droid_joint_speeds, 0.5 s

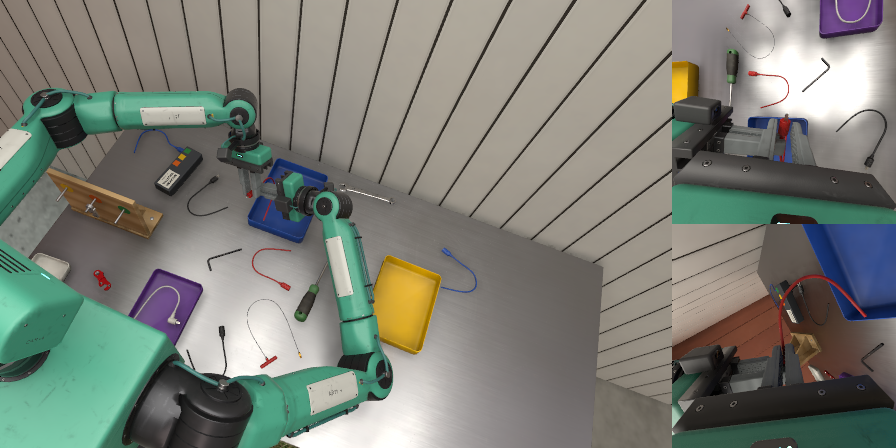R joints 38 35 -38 100 99 -63 -125, 596 -70 1022, 7 91 -41, -32 -37 -87, 5. L joints 80 13 -81 77 -74 88 -125, 576 -57 1032, -35 -28 -89, 8 94 -33, 19. Torso joints 700. Base. Camera 54 -354 2016, 47 7 -88, 38 -92 13

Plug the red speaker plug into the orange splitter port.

[0.00, 0.00, 0.00, 0.00, 0.00, 0.00, 0.00, 0.82, 0.00, 0.00, 0.00, 0.00, 0.00, 0.00, 0.00, 1.00, 0.000, 0.000, 0.000, 0.000]
